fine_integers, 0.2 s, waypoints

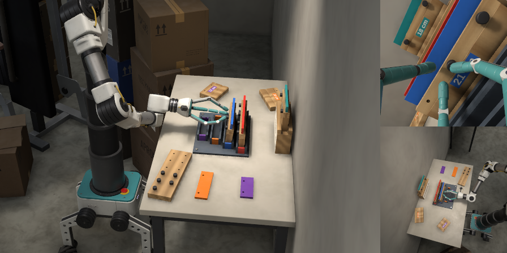R 575 -118 99, 99 0 -11, -11 0 -99, 24, tips 0 -19 200, 15 8 197, -17 9 200. Base. Camera 675 -2067 1381, -10 82 -57, 99 13 0
57536,-11751,9905,-12909,12840,-11544,2433,0,-1918,19982,1533,837,19670,-1661,933,19969,0,0,0

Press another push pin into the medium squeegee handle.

58630,-11593,10124,-12875,12713,-11506,2778,0,-1912,19985,1928,1137,20265,-1675,930,19964,-2,-3,-1
